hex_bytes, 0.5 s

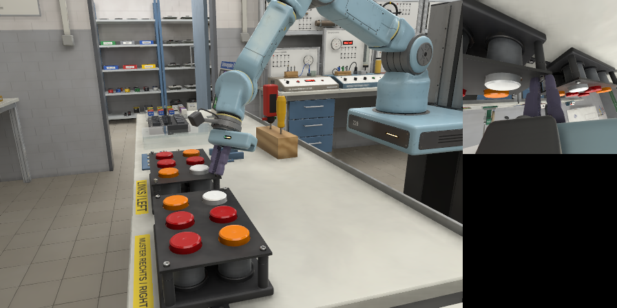R -42 248 734, -27 87 -42, 85 1 -53, 8. Base. Camera 335, -1 28 96, 100 3 0

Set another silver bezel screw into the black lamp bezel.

8077FC80B800800800ADD800800800
